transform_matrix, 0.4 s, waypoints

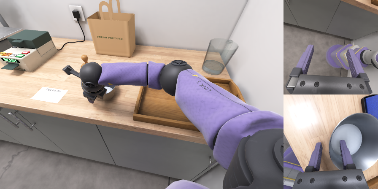R 495 -83 36, 47 3 -88, 54 -80 26, 36. L 246 305 188, 47 -56 -68, -65 -75 16, 68. Camera 105 -43 408, 57 -39 -72, -56 -83 0
right matrix: 0.695 0.540 0.475 0.495 0.599 -0.800 0.034 -0.083 0.398 0.261 -0.879 0.036; gripper: 0.036
left matrix: 0.596 -0.648 0.474 0.246 -0.366 -0.745 -0.557 0.305 0.714 0.159 -0.682 0.188; gripper: 0.068

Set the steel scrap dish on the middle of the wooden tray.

right matrix: 0.695 0.540 0.475 0.496 0.599 -0.800 0.034 -0.083 0.399 0.260 -0.879 0.036; gripper: 0.003
left matrix: 0.596 -0.648 0.475 0.246 -0.366 -0.745 -0.557 0.305 0.714 0.158 -0.682 0.188
